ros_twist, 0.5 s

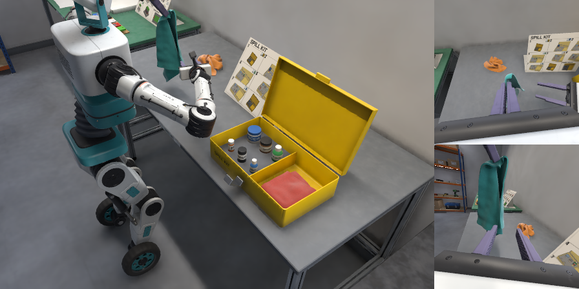R 440 -13 232, 32 92 -23, 94 -33 0, 53. L 415 134 420, 57 6 -82, 10 -99 0, 4. Base. Camera -256 -1285 994, 42 63 -65, 83 -56 -1

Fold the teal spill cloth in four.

right_twist: {linear: {x: 0.005, y: 0.012, z: -0.003}, angular: {x: 0.03, y: -0.01, z: -0.01}}
right_gripper: {position: 0.053}
left_twist: {linear: {x: 0.000, y: -0.001, z: -0.001}, angular: {x: 0.00, y: 0.00, z: 0.12}}
left_gripper: {position: 0.000}
cmd_vel: {linear: {x: 0.000, y: 0.000}, angular: {z: 0.000}}
